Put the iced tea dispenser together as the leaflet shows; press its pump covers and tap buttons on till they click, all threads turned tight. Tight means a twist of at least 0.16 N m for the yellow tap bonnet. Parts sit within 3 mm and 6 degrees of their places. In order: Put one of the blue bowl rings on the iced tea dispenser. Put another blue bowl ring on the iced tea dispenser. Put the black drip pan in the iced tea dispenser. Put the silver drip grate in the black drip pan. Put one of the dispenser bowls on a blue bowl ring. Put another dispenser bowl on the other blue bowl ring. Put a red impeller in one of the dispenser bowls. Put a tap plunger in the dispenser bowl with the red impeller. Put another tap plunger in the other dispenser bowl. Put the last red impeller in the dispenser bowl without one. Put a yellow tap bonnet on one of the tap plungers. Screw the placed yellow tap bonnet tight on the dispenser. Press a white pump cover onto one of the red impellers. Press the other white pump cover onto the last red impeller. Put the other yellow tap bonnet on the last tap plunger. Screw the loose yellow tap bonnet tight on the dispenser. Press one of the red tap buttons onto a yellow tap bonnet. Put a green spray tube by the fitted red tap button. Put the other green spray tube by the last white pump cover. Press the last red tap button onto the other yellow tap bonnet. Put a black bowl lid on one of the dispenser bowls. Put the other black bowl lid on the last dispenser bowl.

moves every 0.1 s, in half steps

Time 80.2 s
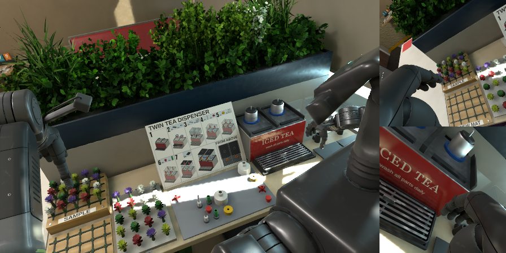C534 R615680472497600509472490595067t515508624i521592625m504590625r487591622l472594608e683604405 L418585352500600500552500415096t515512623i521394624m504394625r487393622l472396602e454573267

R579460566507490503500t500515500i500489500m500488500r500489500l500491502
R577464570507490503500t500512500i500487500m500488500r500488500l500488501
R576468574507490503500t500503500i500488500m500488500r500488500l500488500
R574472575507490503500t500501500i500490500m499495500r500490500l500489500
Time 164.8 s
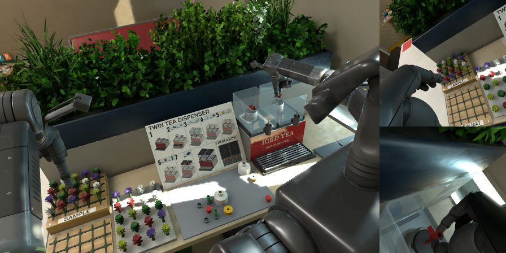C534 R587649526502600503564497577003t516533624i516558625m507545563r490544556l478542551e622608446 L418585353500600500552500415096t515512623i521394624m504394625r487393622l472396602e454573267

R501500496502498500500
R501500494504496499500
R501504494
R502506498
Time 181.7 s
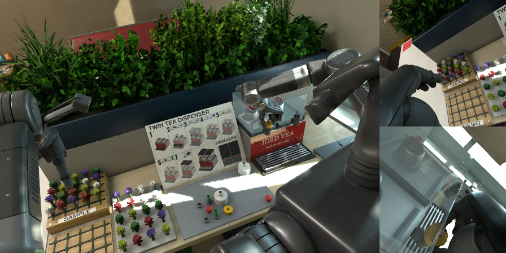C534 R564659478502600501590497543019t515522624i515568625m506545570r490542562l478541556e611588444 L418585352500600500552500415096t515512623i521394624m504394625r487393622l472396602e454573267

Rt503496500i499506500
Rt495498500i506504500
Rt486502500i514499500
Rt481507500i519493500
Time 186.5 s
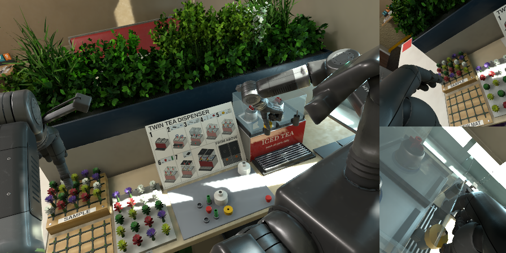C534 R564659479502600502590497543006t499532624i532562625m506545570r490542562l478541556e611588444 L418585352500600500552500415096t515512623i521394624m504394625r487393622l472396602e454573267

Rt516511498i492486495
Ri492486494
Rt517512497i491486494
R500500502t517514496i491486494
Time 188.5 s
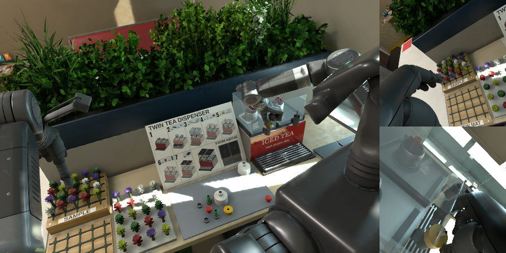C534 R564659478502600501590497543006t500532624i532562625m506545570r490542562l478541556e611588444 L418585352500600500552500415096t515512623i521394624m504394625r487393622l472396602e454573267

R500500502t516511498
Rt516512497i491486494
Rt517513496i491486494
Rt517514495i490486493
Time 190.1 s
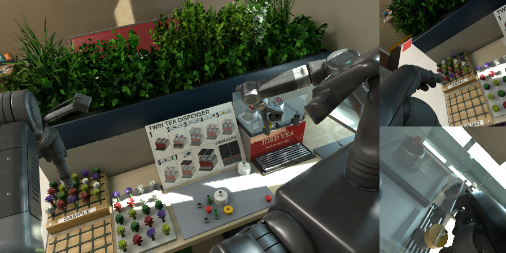C534 R564659478502600502590497543011t497528625i534564625m506545570r490542562l478541556e611588444 L418585352500600500552500415096t515512623i521394624m504394625r487393622l472396602e454573267

Rt510516498i493484496
Rt513517497i490483494
Rt515510499i491486496
Rt516510499
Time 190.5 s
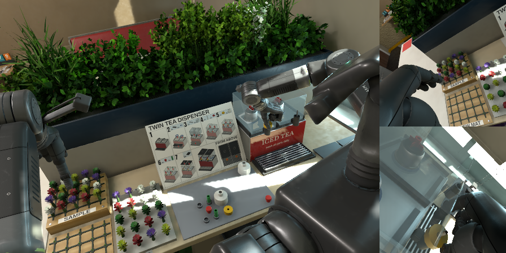C534 R564659478502600502590497543006t500532624i531562625m506545570r490542562l478541556e611588444 L418585352500600500552500415096t515512623i521394624m504394625r487393622l472396602e454573267

Rt517510498i492487495
Rt517512497i491486494
Rt517513496i490486494
Rt517515495i491485494
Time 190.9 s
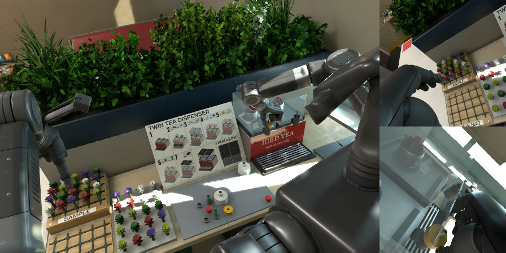C534 R564659478502600501590497543013t506527624i524565626m506545570r490542562l478541556e611588444 L418585352500600500552500415096t515512623i521394624m504394625r487393622l472396602e454573267

Rt516517494i493485494
Rt515519494i496484494
hold
Rt507499500i497503500
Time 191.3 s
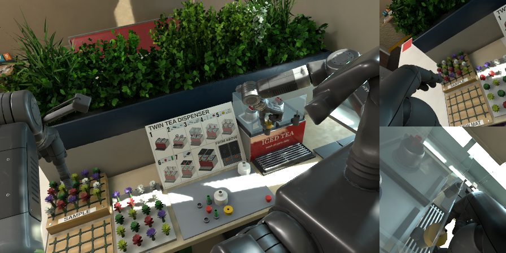C534 R564659478503600501590497543017t514524624i516567625m506545570r490542562l478541556e611588444 L418585352500600500552500415096t515512623i521394624m504394625r487393622l472396602e454573267

Rt506496500i498506500
Rt503496500i499506500
Rt495498500i506503500
R502500502t486502500i514499500
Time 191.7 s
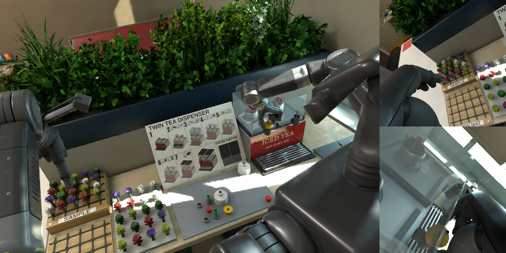C534 R564659479502600501590497543024t514520625i518573625m506545570r490542562l478541556e611588444 L418585353500600500552500415096t515512623i521394624m504394625r487393622l472396602e454573267

Rt481507500i518494500
Rt485510500i514492500
Rt495512499i505489499
Rt507515499i496485497
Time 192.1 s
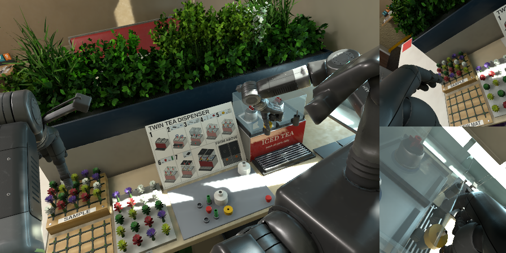C534 R564659478502600502590497543008t498531624i533563625m506545570r490542562l478541556e611588444 L418585352500600500552500415096t515512623i521394624m504394625r487393622l472396602e454573267

Rt513517498i491483495
Rt515511499
hold
Rt516511498i491487495
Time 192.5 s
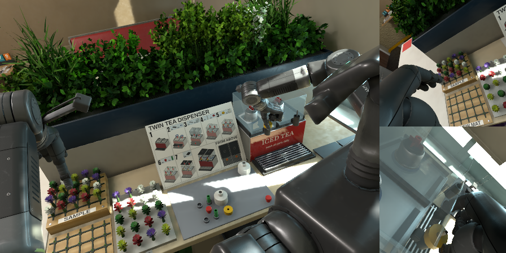C534 R564659478502600501590497543007t500531624i532561625m506545570r490542562l478541556e611588444 L418585352500600500552500415096t515512623i521394624m504394625r487393622l472396602e454573267

Rt517512497
Rt517513496i490487494
Rt517515495i491486494
Rt517516495i492485494
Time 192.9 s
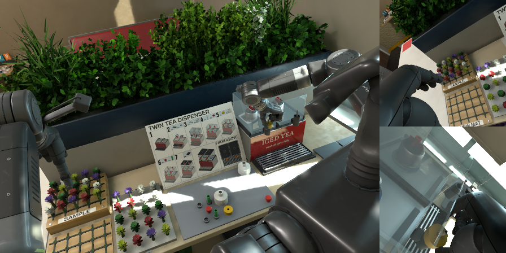C534 R564659478502600501590497543014t507526624i522566625m506545570r490542562l478541556e611588444 L418585352500600500552500415096t515512623i521394624m504394625r487393622l472396602e454573267

Rt516518494i495484494
hold
Rt508500500i497503500
Rt506497500i498506500
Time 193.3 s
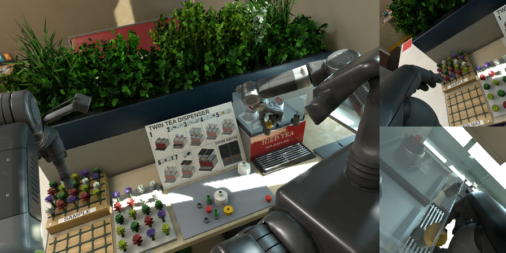C534 R564659478502600501590497543018t514523624i515568625m506545570r490542562l478541556e611588444 L418585352500600500552500415096t515512623i521394624m504394625r487393622l472396602e454573267

Rt505496500i498506500
Rt499497500i503504500
Rt489500500i511500500
Rt481505500i517495500
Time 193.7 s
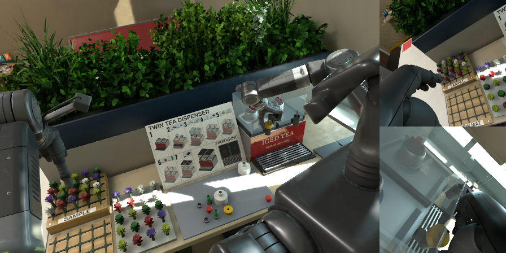C534 R564659479502600501590497543023t511520625i522572625m506545570r490542562l478541556e611588444 L418585353500600500552500415096t515512623i521394624m504394625r487393622l472396602e454573267

Rt481509500i516492500
Rt490511500i508491500
Rt503514499i499488498
Rt512517498i492483496
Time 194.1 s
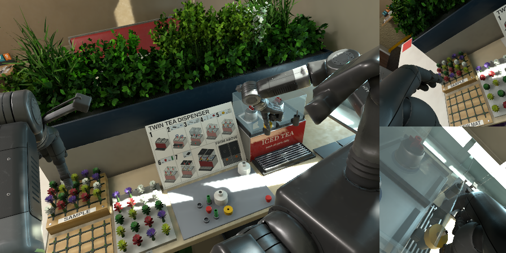C534 R564659478502600502590497543007t499532625i533562625m506545570r490542562l478541556e611588444 L418585352500600500552500415096t515512623i521394624m504394625r487393622l472396602e454573267

Rt514517497i491483494
Rt515511499i492486496
Rt516511498i492487495
Rt517511497i491487494
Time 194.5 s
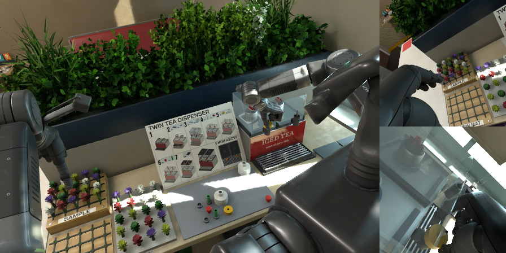C534 R564659478502600501590497543008t500531624i531562625m506545570r490542562l478541556e611588444 L418585352500600500552500415096t515512623i521394624m504394625r487393622l472396602e454573267

Rt517513496i490486494
Rt517515496i490486494
Rt517517495i492485494
Rt516519494i494484494
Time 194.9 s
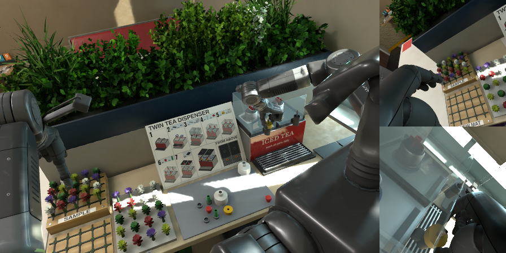C534 R564659478502600501590497543015t508525625i521566625m506545570r490542562l478541556e611588444 L418585352500600500552500415096t515512623i521394624m504394625r487393622l472396602e454573267

Rt514520494
Rt512521494i499483495
Rt506499499i498504500
Rt504496499i498507500
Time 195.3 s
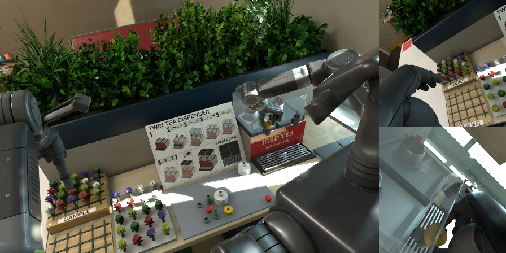C534 R564659478502600501590497543019t516522624i515568625m506545570r490542562l478541556e611588444 L418585352500600500552500415096t515512623i521394624m504394625r487393622l472396602e454573267

Rt501497499i500506500
Rt493499500i507503500
R502500500t484503500i515497500
Rt481508500i519493500
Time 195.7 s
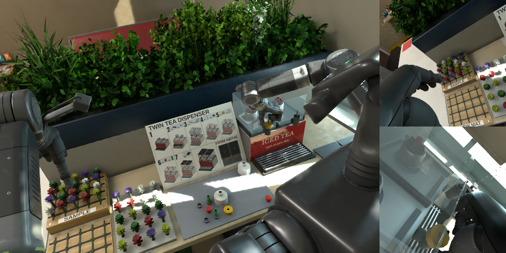C534 R564659479502600501590497543021t507521624i525571625m506545570r490542562l478541556e611588444 L418585353500600500552500415096t515512623i521394624m504394625r487393622l472396602e454573267

Rt487510500i513491500
Rt498512500i503489499
Rt508515499i494485496
Rt513517498i490482495
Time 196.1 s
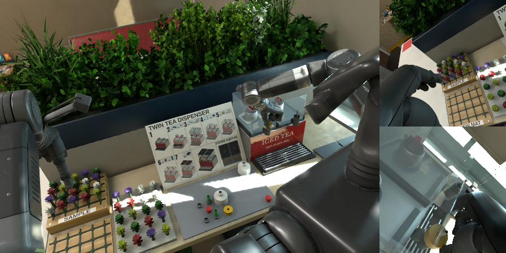C534 R564659478502600502590497543007t499532624i533562625m506545570r490542562l478541556e611588444 L418585352500600500552500415096t515512623i521394624m504394625r487393622l472396602e454573267

Rt515511499i491486495
hold
Rt516511498i491486494
Rt516512497i491486494
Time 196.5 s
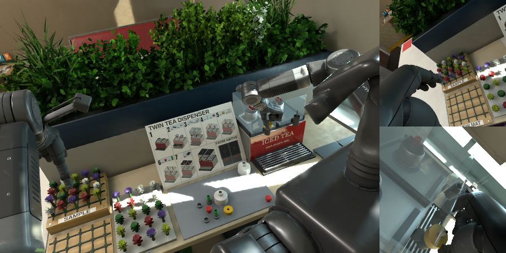C534 R564659478502600501590497543009t502530624i529564625m506545570r490542562l478541556e611588444 L418585352500600500552500415096t515512623i521394624m504394625r487393622l472396602e454573267

Rt517514496i491486494
Rt518515495i492485494
Ri493484494
Rt516518494i494483494
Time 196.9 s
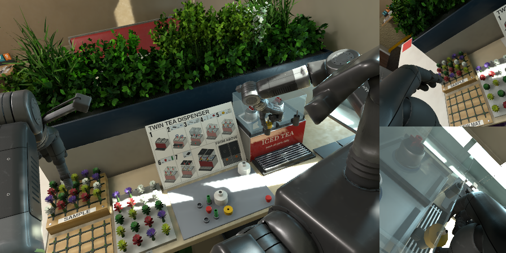C534 R564659478502600501590497543017t510524625i519567625m506545570r490542562l478541556e611588444 L418585352500600500552500415096t515512623i521394624m504394625r487393622l472396602e454573267

hold
Rt507500499i497502500
Rt504497499i499506500
Rt503497500
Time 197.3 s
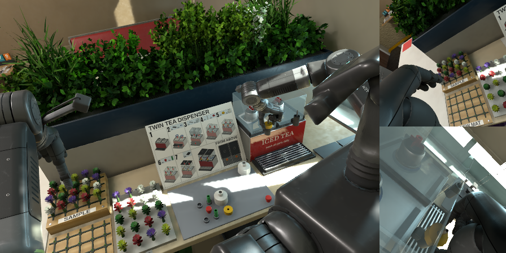C534 R564659478502600502590497543021t517521624i514571625m506545570r490542562l478541556e611588444 L418585352500600500552500415096t515512623i521394624m504394625r487393622l472396602e454573267

Rt496498500i504504500
Rt487501500i513499500
Rt481506500i518494500
Rt483509500i516492500
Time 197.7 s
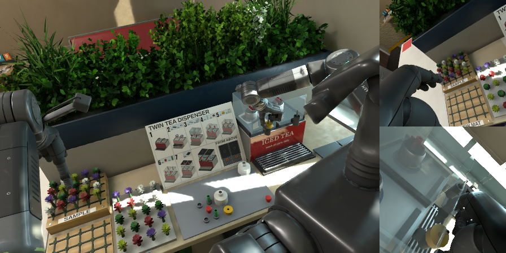C534 R564659479502600501590497543019t503523624i530569625m506545570r490542562l478541556e611588444 L418585352500600500552500415096t515512623i521394624m504394625r487393622l472396602e454573267

Rt493511500i507490499
Rt504514500i497487498
Rt512517498i491483495
Rt515512499
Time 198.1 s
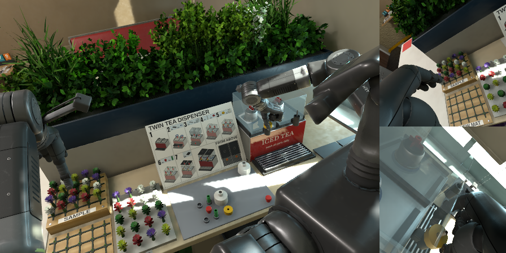C534 R564659478502600502590497543006t499532624i532562625m506545570r490542562l478541556e611588444 L418585352500600500552500415096t515512623i521394624m504394625r487393622l472396602e454573267

Rt516511499
Rt516511498i492486495
Rt516512497i491486494
Rt517513496i490486494
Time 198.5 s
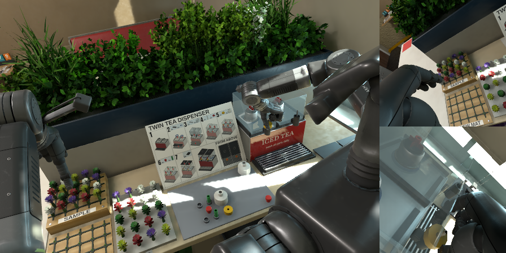C534 R565659478502600502590497543009t502530624i529563625m506545570r490542562l478541556e611588444 L418585352500600500552500415096t515512623i521394624m504394625r487393622l472396602e454573267

Rt517514496i491486494
Rt517516495i492485494
Rt516518494
Rt515519494i497483495
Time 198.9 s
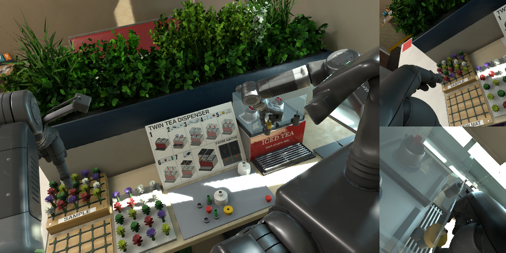C534 R564659478502600501590497543016t511524624i517567625m506545570r490542562l478541556e611588444 L418585352500600500552500415096t515512623i521394624m504394625r487393622l472396602e454573267

Rt509500500i497502500
Rt507498500i498504500
Rt505496500i499506500
Rt500498500i502504500
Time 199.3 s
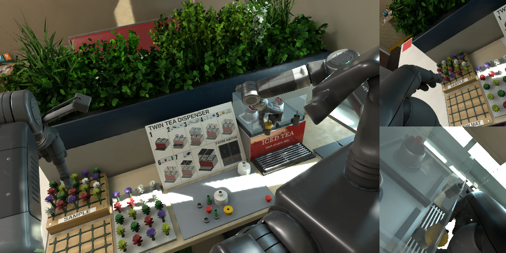C534 R564659479502600501590497543023t518521624i515572625m506545570r490542562l478541556e611588444 L418585352500600500552500415096t515512623i521394624m504394625r487393622l472396602e454573267

R502500502t490500500i509501500
Rt482504500i516496500
Rt481508500i518492500
Rt488510500i510491500
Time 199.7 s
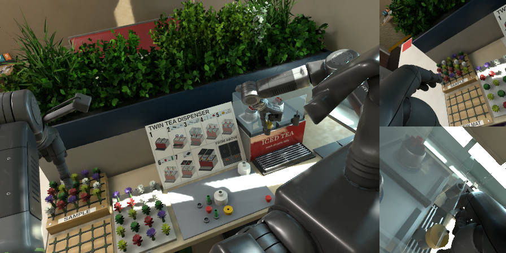C534 R564660479502600501590497543016t499525625i532568626m506545570r490542562l478541556e611588444 L418585352500600500552500415096t515512623i521394624m504394625r487393622l472396602e454573267

Rt500513499i500488498
Rt511517498i493484496
Rt514517497i491483494
Rt516510499i492486496
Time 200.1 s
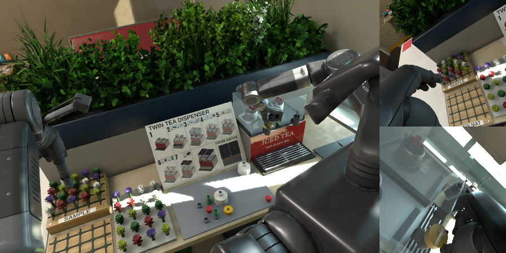C534 R564660478502600502590497543005t499533624i532561625m506545570r490542562l478541556e611588444 L418585352500600500552500415096t515512623i521394624m504394625r487393622l472396602e454573267

Rt516510499i492487495
Rt517510498i491487495
Rt516512497i490486494
Rt516513496i490486494
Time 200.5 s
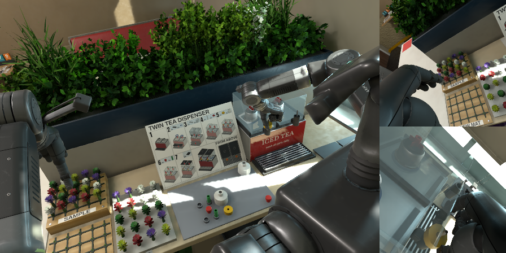C534 R564660478502600502590497543011t504528624i526564625m506545570r490542562l478541556e611588444 L418585352500600500552500415096t515512623i521394624m504394625r487393622l472396602e454573267

Rt517515495i492485494
Ri494484494
Rt515519494i495484494
Rt513520494
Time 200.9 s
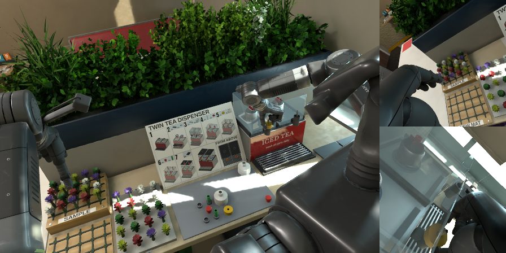C534 R564660478502600501590497543016t513524625i516566625m506545570r490542562l478541556e611588444 L418585352500600500552500415096t515512623i521394624m504394625r487393622l472396602e454573267

Rt507499499i497504500
Rt505496499i499506500
Rt503496500i500506500
Rt495498500i506503500
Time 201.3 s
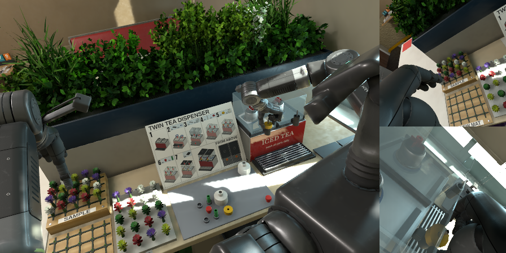C534 R564660479502600501590497543023t518520624i515572625m506545570r490542562l478541556e611588444 L418585352500600500552500415096t515512623i521394624m504394625r487393622l472396602e454573267

Rt486502500i514499500
Rt481507500i519493500
Rt485510500i514491500
Rt495512500i505489499
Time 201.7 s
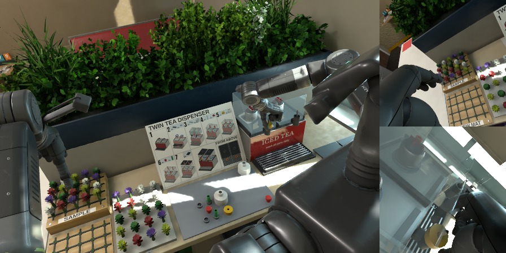C534 R564660478502600501590497543013t498527624i533566625m506545570r490542562l478541556e611588444 L418585352500600500552500415096t515512623i521394624m504394625r487393622l472396602e454573267

Rt506515499i495486497
Rt513517498i491483495
Rt515511499i491486496
hold
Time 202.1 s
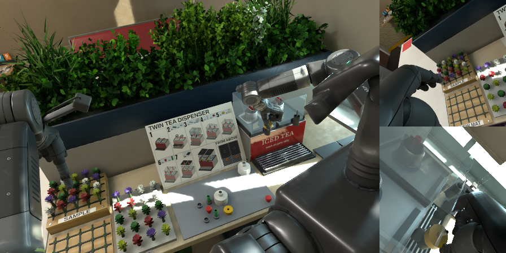C534 R564660478502600501590497543006t500532624i531562625m506545570r490542562l478541556e611588444 L418585352500600500552500415096t515512623i521394624m504394625r487393622l472396602e454573267

Rt516511498i491487495
Rt516512497i491486494
Rt517513496i491486494
Rt517515495i492485494
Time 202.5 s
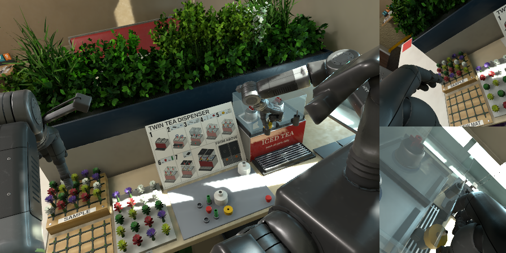C534 R564660478502600501590497543013t505527624i524565625m506545570r490542562l478541556e611588444 L418585352500600500552500415096t515512623i521394624m504394625r487393622l472396602e454573267

Rt516517495i493485494
Rt515519494
Rt513520494
Rt507500499i497502500
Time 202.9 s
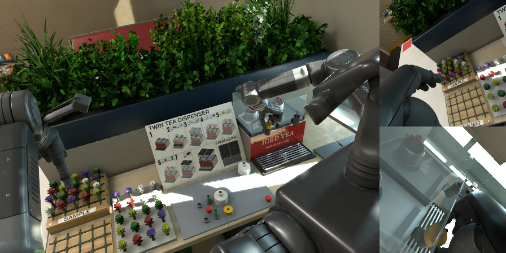C534 R564660478502600501590497543016t514524624i516567625m506545570r490542562l478541556e611588444 L418585352500600500552500415096t515512623i521394624m504394625r487393622l472396602e454573267

Rt506497500i498505500
Rt505496500i498506500
Rt499497500i503504500
R502500502t489500500i511500500
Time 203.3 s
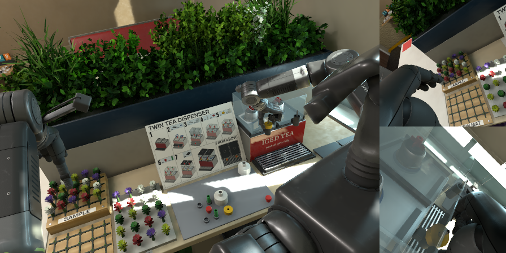C534 R564660479502600501590497543023t516520624i516573625m506545570r490542562l478541556e611588444 L418585353500600500552500415096t515512623i521394624m504394625r487393622l472396602e454573267

Rt481505500i517495500
Rt482509500i517492500
Rt491510500i509491500
Rt503514499i499487498
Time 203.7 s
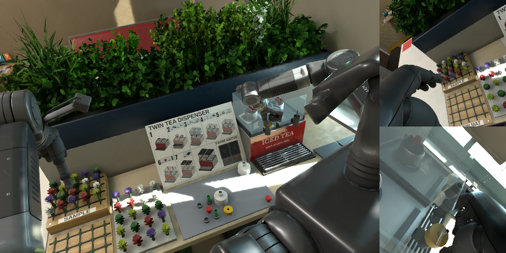C534 R564660478502600501590497543013t497527625i534566626m506545570r490542562l478541556e611588444 L418585352500600500552500415096t515512623i521394624m504394625r487393622l472396602e454573267

Rt511517498i492483495
Rt513517497i490483494
Rt515511499i491486495
Rt515511498
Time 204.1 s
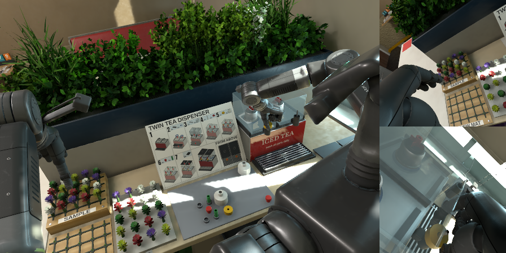C534 R564660479502600502590497543007t500531624i531562625m506545570r490542562l478541556e611588444 L418585352500600500552500415096t515512623i521394624m504394625r487393622l472396602e454573267

Rt517511497i491487494
Rt517513496i491486494
Rt517514496i490486494
Rt517517495i492485494
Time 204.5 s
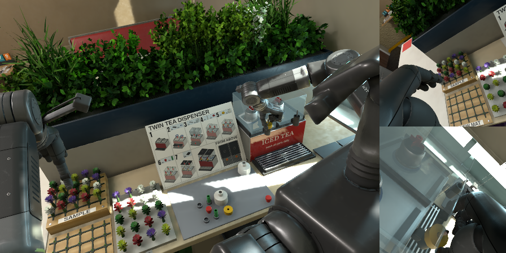C534 R564660478502600501590497543014t505526624i525565625m506545570r490542562l478541556e611588444 L418585352500600500552500415096t515512623i521394624m504394625r487393622l472396602e454573267

Rt516519494i493484494
Rt514520494
Ri499483495
Rt505499499i499504500
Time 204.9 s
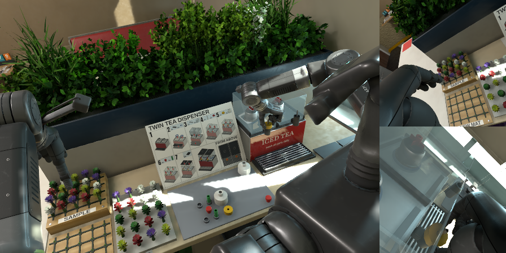C534 R564660478502600501590497543017t516523625i515567625m506545570r490542562l478541556e611588444 L418585352500600500552500415096t515512623i521394624m504394625r487393622l472396602e454573267

Rt504496499i499507500
Rt501497500i501506500
Rt493499500i507503500
Rt484503500i515497500
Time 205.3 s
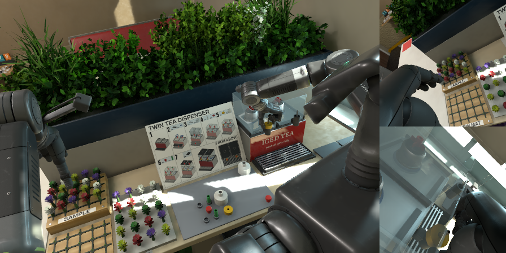C534 R564660479502600501590497543024t516520624i517573625m506545570r490542562l478541556e611588444 L418585353500600500552500415096t515512623i521394624m504394625r487393622l472396602e454573267

Rt480508500i518493500
Rt486510500i512491500
Rt498512500i503489499
Rt509516499i495485497
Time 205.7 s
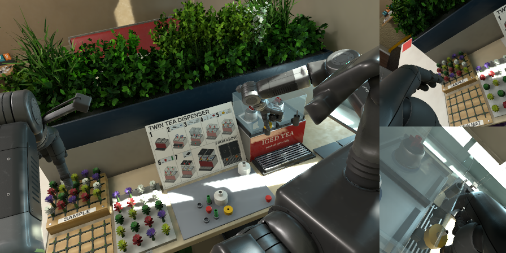C534 R564660478502600502590497543008t498531624i533563625m506545570r490542562l478541556e611588444 L418585352500600500552500415096t515512623i521394624m504394625r487393622l472396602e454573267

Rt513517498i491483495
Rt515511499i491486496
R500500502i491487495
Rt516511498
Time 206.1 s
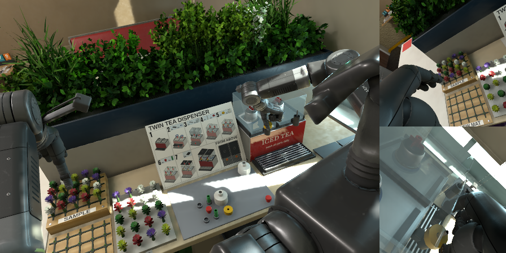C534 R564660479502600502590497543008t500531624i530563626m506545570r490542562l478541556e611588444 L418585352500600500552500415096t515512623i521394624m504394625r487393622l472396602e454573267

Rt517512497i492486494
Rt517514496i491486494
Rt517515495i491485494
Rt517517494
